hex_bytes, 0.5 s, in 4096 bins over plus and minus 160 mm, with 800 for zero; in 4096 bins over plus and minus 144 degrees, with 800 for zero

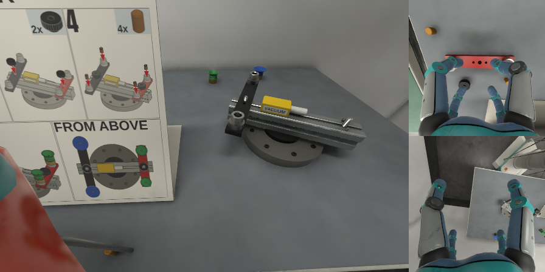R 489 -101 90, 0 100 0, -83 0 56, 126, tips 0 -73 123, 72 0 123, 0 72 123, -72 0 123. L -530 201 397, 0 100 1, 65 0 76, 66, tips 0 40 123, 40 0 123, 0 -39 123, -40 0 123. Base. Head 34 46. Camera 259, 0 72 70, 100 0 0

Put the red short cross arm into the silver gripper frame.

8008008008008008000008008008008008008008008008008008008008128A39E47FB8038077A2800800800800800800800800800800800800800800800800800
